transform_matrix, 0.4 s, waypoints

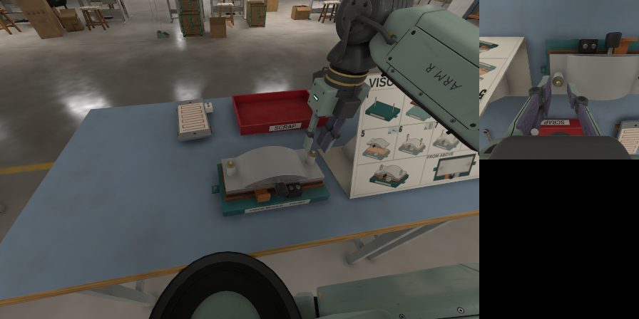R 521 -251 988, 0 0 -100, 1 100 0, 29. Base. Head -10 48. Camera 234 -13 1285, 66 -12 -74, -17 -98 0
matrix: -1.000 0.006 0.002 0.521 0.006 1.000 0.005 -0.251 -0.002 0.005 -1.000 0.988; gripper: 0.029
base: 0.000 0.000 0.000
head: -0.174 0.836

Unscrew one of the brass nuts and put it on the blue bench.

matrix: -1.000 0.005 0.004 0.520 0.005 1.000 0.006 -0.251 -0.004 0.006 -1.000 0.968; gripper: 0.021
